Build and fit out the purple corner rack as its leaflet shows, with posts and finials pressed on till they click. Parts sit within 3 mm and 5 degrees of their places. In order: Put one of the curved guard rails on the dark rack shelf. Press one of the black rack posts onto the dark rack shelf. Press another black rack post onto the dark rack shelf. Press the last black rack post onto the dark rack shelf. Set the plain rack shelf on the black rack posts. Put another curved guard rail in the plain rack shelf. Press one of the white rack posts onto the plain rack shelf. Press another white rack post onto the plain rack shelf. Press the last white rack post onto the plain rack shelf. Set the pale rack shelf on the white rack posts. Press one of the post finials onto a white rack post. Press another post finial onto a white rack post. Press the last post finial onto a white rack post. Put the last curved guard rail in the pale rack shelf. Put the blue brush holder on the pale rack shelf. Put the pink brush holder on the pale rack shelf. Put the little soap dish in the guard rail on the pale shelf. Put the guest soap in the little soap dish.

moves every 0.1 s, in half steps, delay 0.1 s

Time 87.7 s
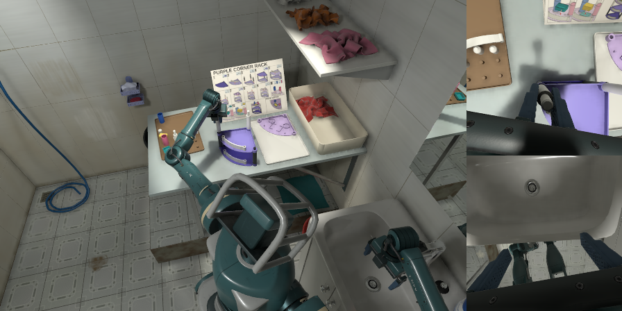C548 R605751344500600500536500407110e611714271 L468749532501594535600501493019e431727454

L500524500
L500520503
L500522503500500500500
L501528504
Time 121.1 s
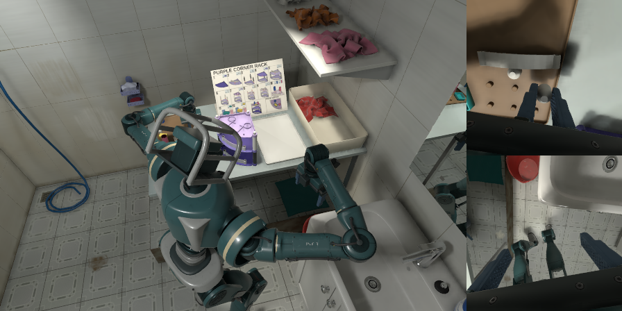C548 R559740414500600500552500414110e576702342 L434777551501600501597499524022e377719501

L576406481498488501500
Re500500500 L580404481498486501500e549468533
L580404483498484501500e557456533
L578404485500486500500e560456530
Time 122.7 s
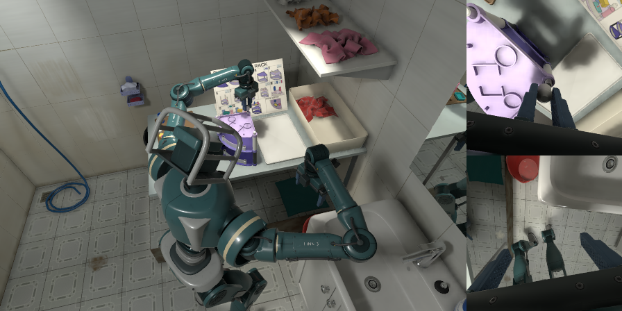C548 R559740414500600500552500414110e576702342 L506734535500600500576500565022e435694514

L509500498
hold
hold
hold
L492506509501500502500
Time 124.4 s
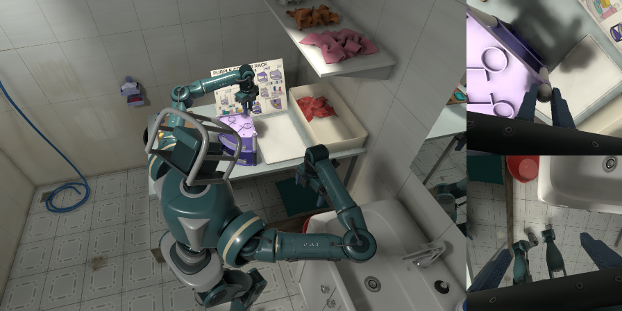C548 R559740413501600501552500414110e576702342 L506740537500600502575499566022e435696515

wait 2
L500518503
L500508503
L501498502
L500492500498500501500
L500490500
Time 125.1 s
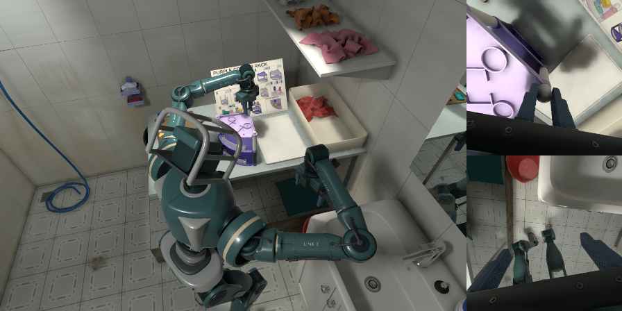C548 R559740414500600500552500414110e576703342 L506740537499600501575500566022e435696515

hold
hold
hold
L499504498
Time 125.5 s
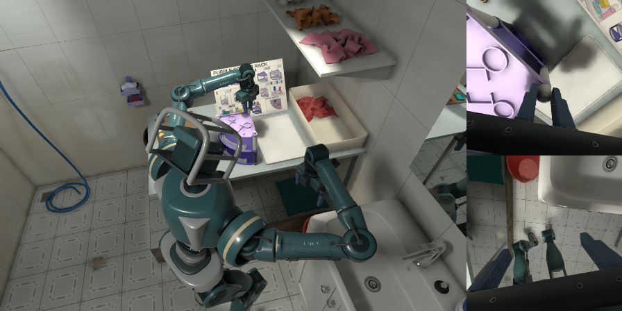C548 R559740414500600500552500414110e576702342 L506739537499600502575500566022e435696515

L499508498498500501511
hold
hold
L500502500
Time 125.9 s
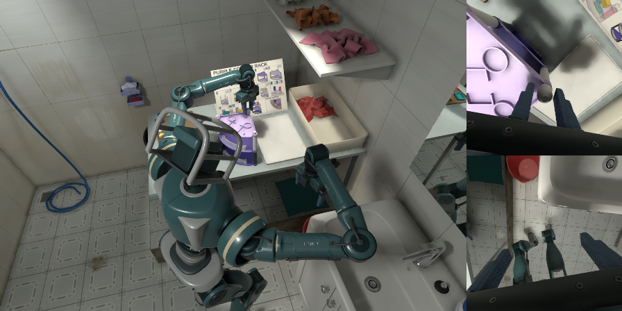C548 R559740414500600500552500414110e576702342 L506740537499600501575500566033e435697515

L500498500
L497468500
L488440501
L456448505500504500500
L423476510500508500500
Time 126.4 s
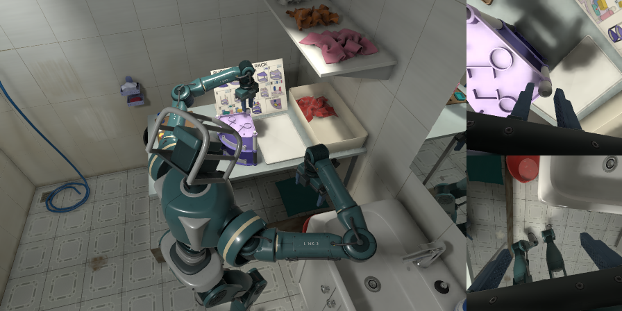C548 R559740414500600500552500414110e576702342 L505734537499600501575500566033e435694514

L392498515499510498500
L377510516499510498500
L375516515500510500500
L377522516500510500500
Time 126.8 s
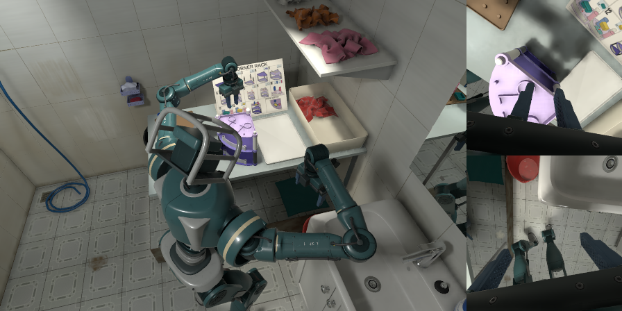C548 R559740414500600500552500414110e576702342 L480732540500600501580500560033e410699514

L389544515498510501500
L400572512498508501500
L405588513498508501500
L409592512500508500500
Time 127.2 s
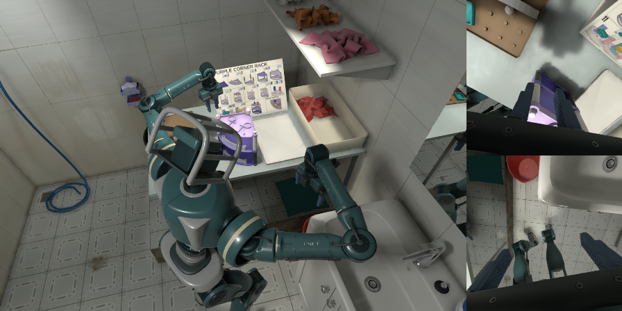C548 R559740414500600500552500414110e576702342 L457743543500600500584500555033e391710509

L412592512500508500500
L412592512500508500500
L411592511500506500500
L411592511500506500500
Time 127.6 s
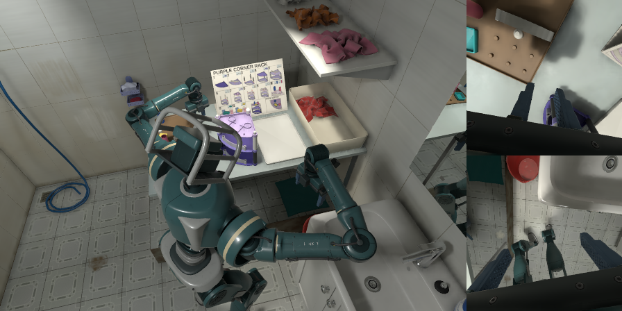C548 R559740414500600501552500414110e576702342 L438763546500600500587500550033e377718500

L418584511500506500500e458528459
L424578511500506500500e468528464
L442560508500506500500e475518473
L458544506
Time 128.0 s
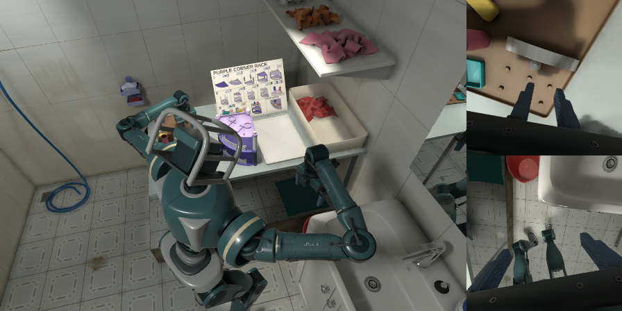C548 R559740414500600501552500414110e576702342 L421780548500600499589500546033e369723493

L477526502501502502500
L494506502
hold
hold
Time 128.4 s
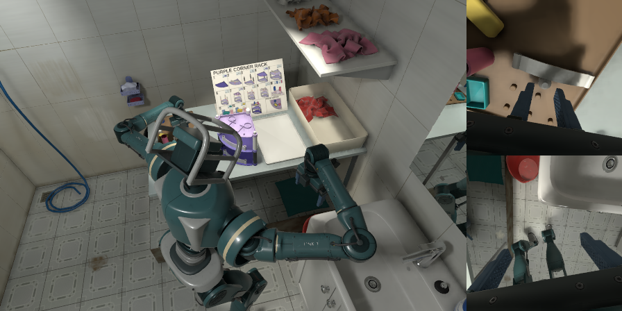C548 R559740414500600500552500414110e576703342 L417785549500600500590500544033e368723492

L500500500
hold
L500508500
L500524500501500502500
L500534500
L500536500501498502500
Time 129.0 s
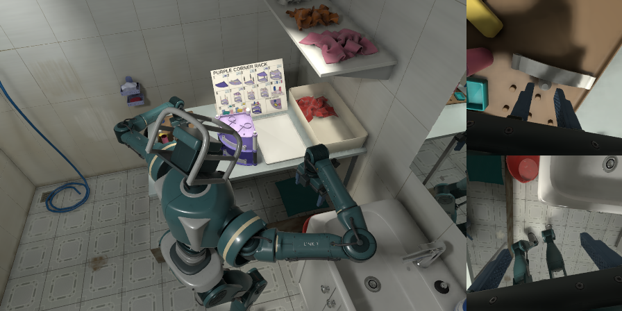C548 R559740414500600500552500414110e576702342 L417788548499600500590501544033e368723492

L500528500
L500516500
L500506500500500500467
L500502500
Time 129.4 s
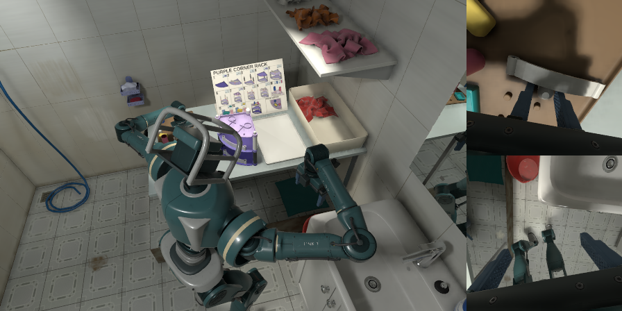C548 R559740414500600500552500414110e576702342 L417793549499600501589501545033e369723493

hold
hold
hold
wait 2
L502498496
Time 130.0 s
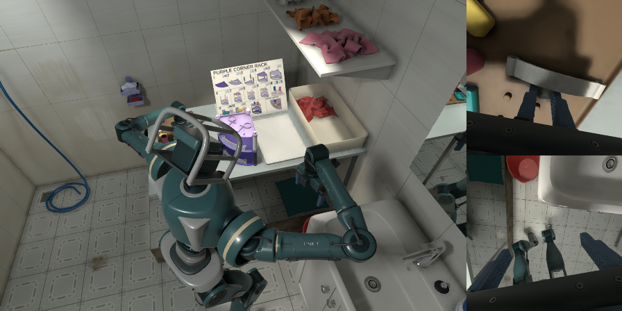C548 R559740414500600500552500414110e576703342 L417793549499600501589501545022e369723493

L502486493
L502464496
L512442493500504500500
L528424484500508500500
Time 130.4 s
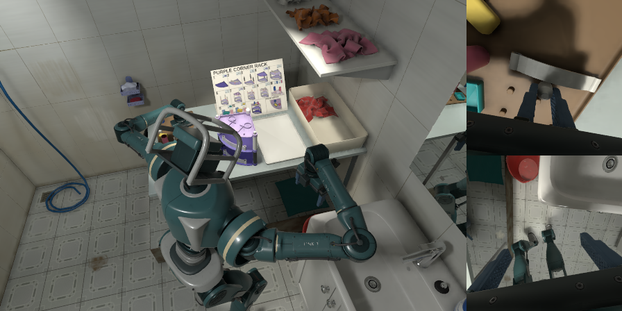C548 R559740414500600500552500414110e576702342 L418786547499600501590501544022e368723492

L547412473500512500500
L563406464500516500500
L570408461498518501500
L572406459497518500500
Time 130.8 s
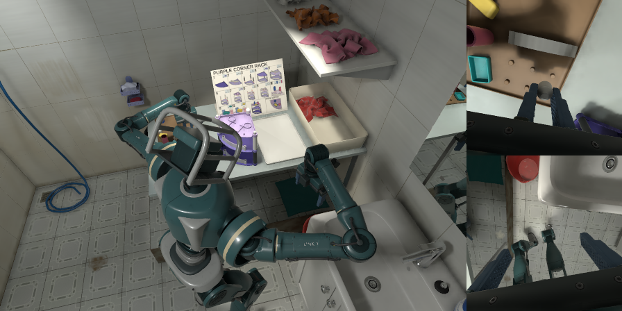C548 R559740414500600500552500414110e576702343 L430766541499600502594501534022e371721495

L569408459497516500500
L571406458499518498500
L572406459500518500500
L572406459500518500500e557458537
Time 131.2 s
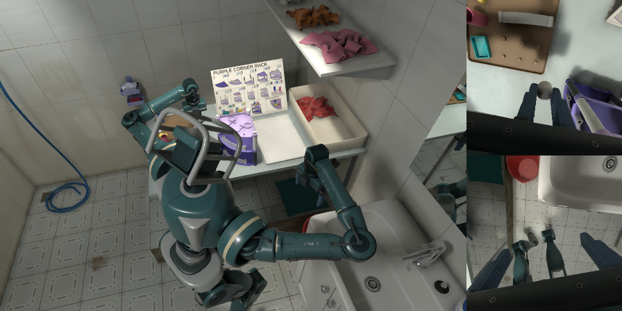C548 R559740414500600500552500414110e576702343 L446746532499600502598500522022e380715503

L575418457498518501500e561448535
L584434453497520500500
L594460448499522498500
L602484442499524498500
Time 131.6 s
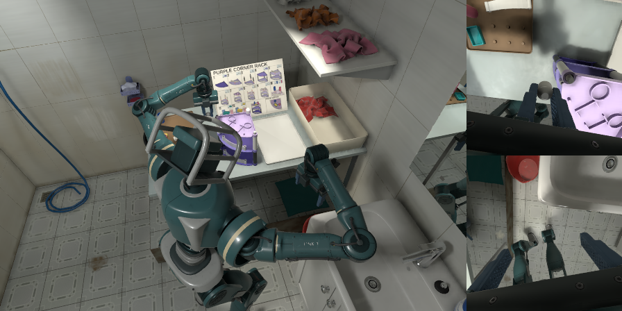C548 R559740414500600500552500414110e576702343 L463732522499600501600501507022e395704510

L603500441500524500500
L606504442500526500500
L608506440499526498500e594464513
L608506440499526498500e596466506
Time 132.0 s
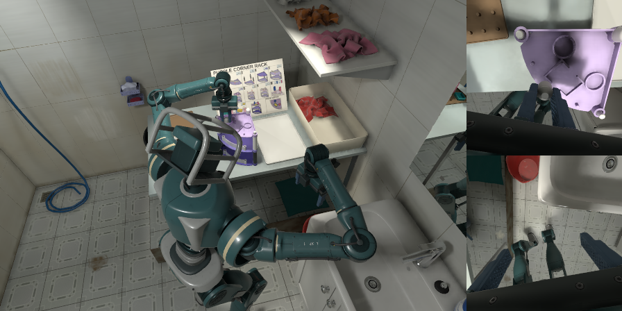C548 R559740414500600500552500414110e576702343 L486732509499600501599501488022e414697514

L602506442499524498500e597472500
L595506447499522498500e592478494
L578504457499518498500e576486491
L556504468499514498500
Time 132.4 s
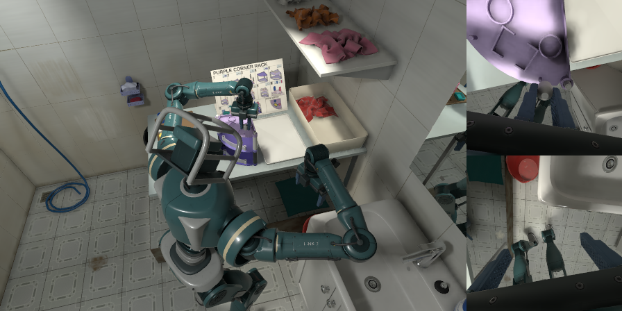C548 R559740414500600500552500414110e576702342 L506734498499600500596501472022e434692513

L534504482500510497500
L518504491
hold
L502500499
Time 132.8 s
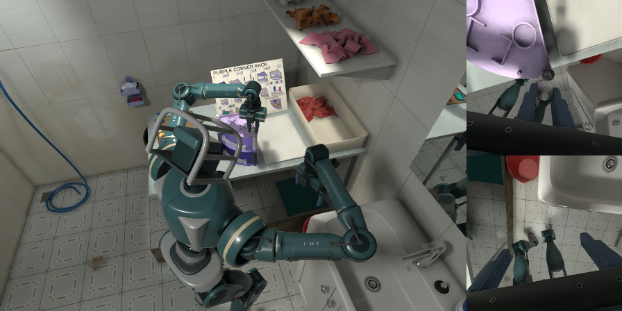C548 R559740414500600500552500414110e576702342 L511734495500600500595500468022e439691513

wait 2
L505502514
L509506523501500502500
L509510518
L505510506
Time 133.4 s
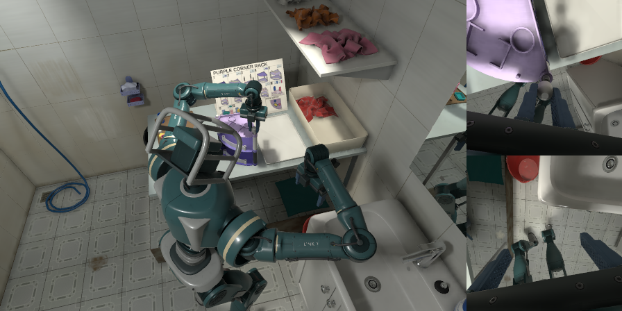C548 R559740414500600500552500414110e576702342 L512735498500600500595501468022e440692513

L500508500
L500510500
L500516500
L500522500
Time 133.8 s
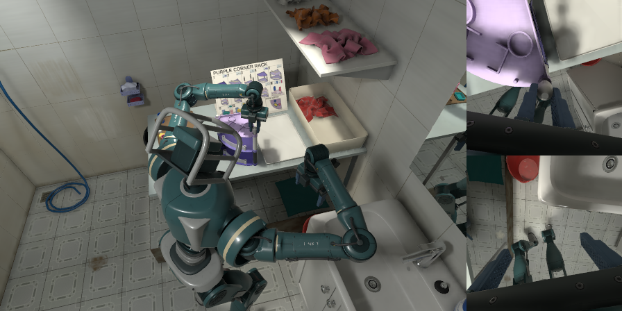C548 R559740414500600500552500414110e576702342 L512737498500600501595501468022e440693513

L498522501
L498520501
L500524500
L501528502
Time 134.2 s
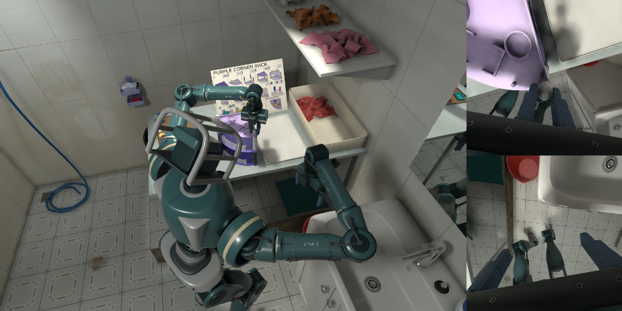C548 R559740414500600501552500414110e576702342 L512740498500600501595500468022e439694513

L501528502
hold
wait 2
L500518503
L498508501
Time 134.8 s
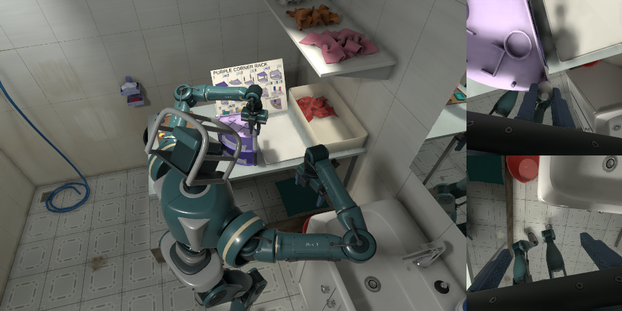C548 R559740414500600501552500414110e576703342 L512740498500600501595500468022e439694513

L498498501
L500490500
L500490500
hold
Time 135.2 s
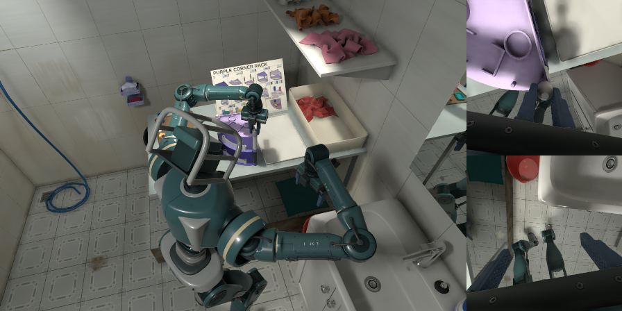C548 R559740414500600500552500414110e576703342 L512739498500600500595500468022e439694513

hold
L500502500
L500508500503500500511
hold
L498504501
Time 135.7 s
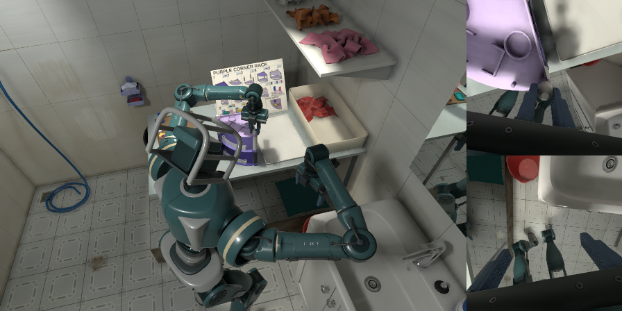C548 R559740414500600500552500414110e576702342 L512740498500600501595500468023e439694513

hold
L500494500
L498464501
L491436504
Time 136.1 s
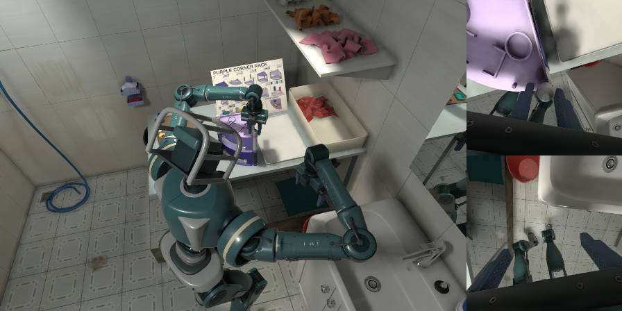C548 R559740414500600500552500414110e576702342 L512740498500600501595501468033e439694513

L462448523502504499500
L433476544503508498503
L411500561506510498500e404516511
L399506569508512497500e390524506
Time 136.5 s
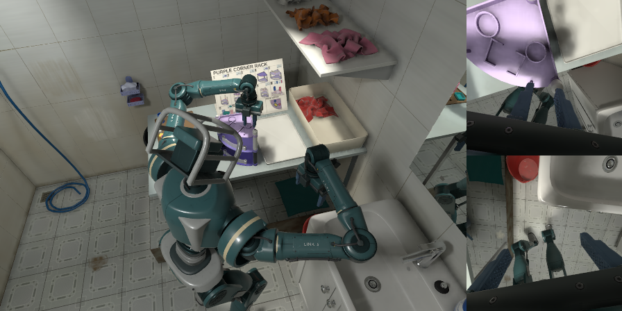C548 R559740414500600501552500414110e576702342 L505730503501600502594500465036e432692514

L393508571508514497500e388534500
L392506570508514497500e392538492
L393504567508512497500
L390504564508512497500
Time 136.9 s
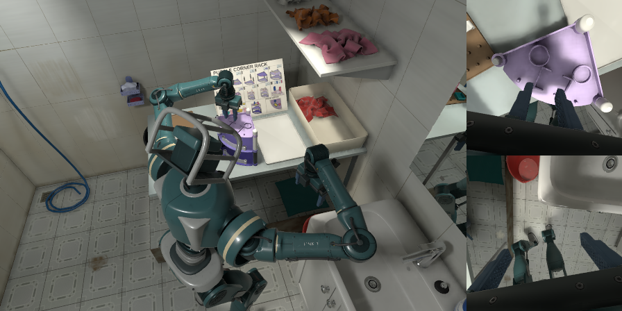C548 R559740414500600500552500414110e576702342 L483731518504600508590500456036e409699514

L391508561508512497500
L390512559508512497500
L392528555508512497500
L395548550508512497500
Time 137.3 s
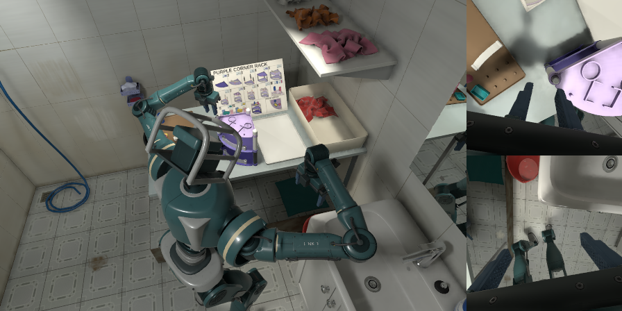C548 R559740414500600500552500414110e576702342 L456733533508599513585500448036e384712505

L398562548508512497500
L402566545506512495500e436554440
L403566544506510495500
L403568544506510495500
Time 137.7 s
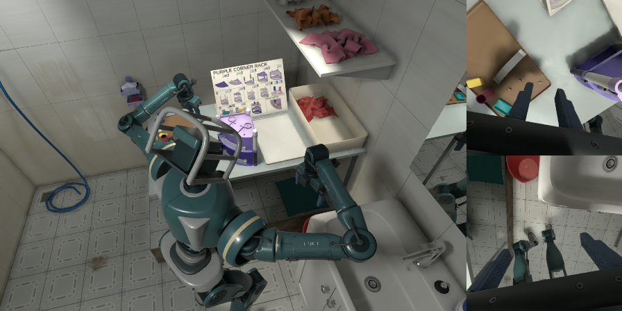C548 R559740414500600501552500414110e576702342 L434746543513598516580500440036e369723493

L403568544508510497500
L403566544508510497500e466532448
L402566542506510495500e475530456
L402566542506510495500e481522464
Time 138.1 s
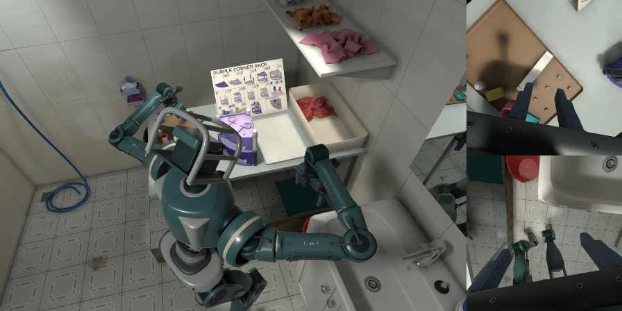C548 R559740414500600501552500414110e576702342 L414760552517597520575500434036e362730482

L400568544506512495500e487518472
L403566544506512495500e493516480
L410562539506510495500e497512490
L420554537505508496500e503508500
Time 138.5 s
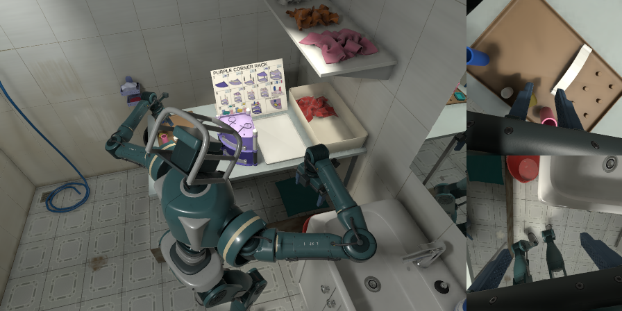C548 R559740414500600501552500414110e576702342 L395773560522595521570499429036e360733478

L435544530505506496500
L454530522504504499500
L474516512503502500500
hold
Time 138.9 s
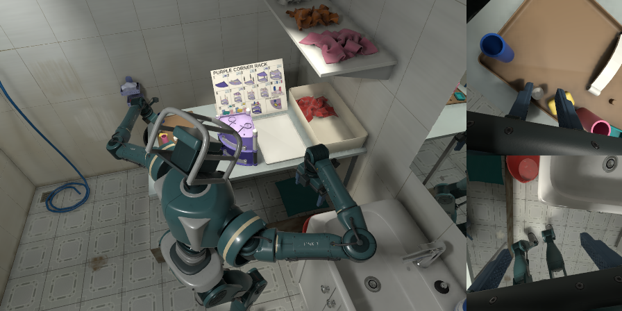C548 R559740414500600500552500414110e576703342 L380784566525594522566500425036e361734479

hold
hold
hold
hold
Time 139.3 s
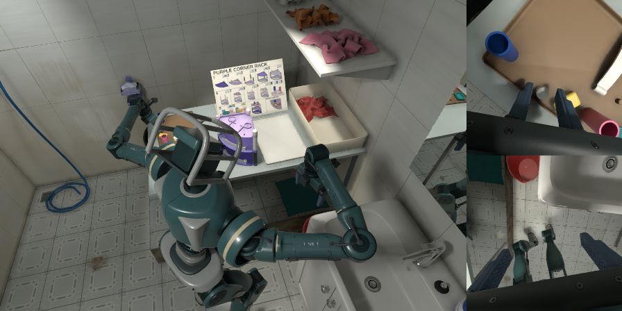C548 R559740414500600500552500414110e576702342 L380784567525594523566500425036e361734479

L501500502
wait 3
L502512499498500501500
L502526499
L499530498498500501500
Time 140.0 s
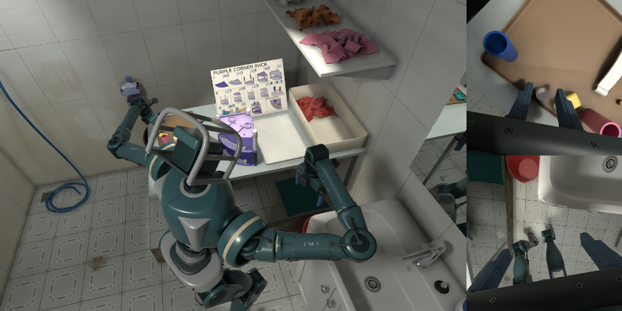C548 R559740414500600500552500414110e576702342 L380786567525594522566500425036e361734480

L499526498
L500518500
L500512500500500500464
hold
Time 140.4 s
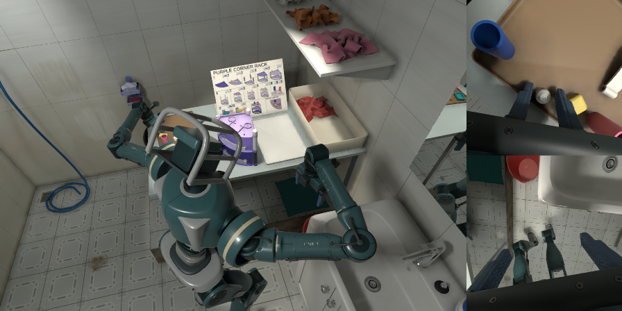C548 R559740414500600500552500414110e576702342 L380791566525595521566500425031e361734480

hold
hold
L500496500
L502478499e499502496
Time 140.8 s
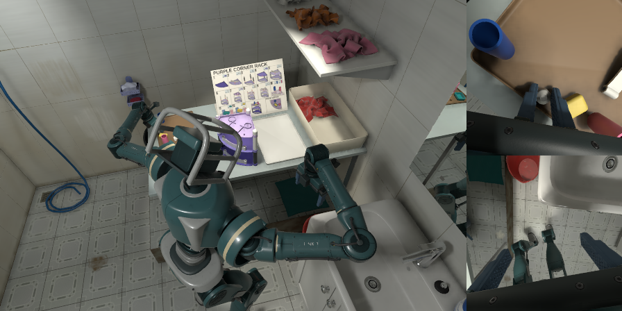C548 R559740414500600500552500414110e576702342 L380790567525594522566500425021e361734480

L508456497500502500500e499500498
L531440487500504500500e495496494
L557434476500506500500e493494490
L579434466500508500500e494496492
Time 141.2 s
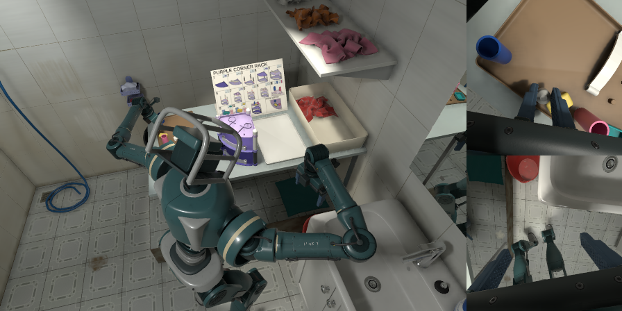C548 R559740414500600500552500414110e576702342 L384781565525594522565500424021e361734479

L593436461498508501500e498496497
L601438458497508500500e502494506
L604436458499510498500e506488515
L604438458499510498500e510490520
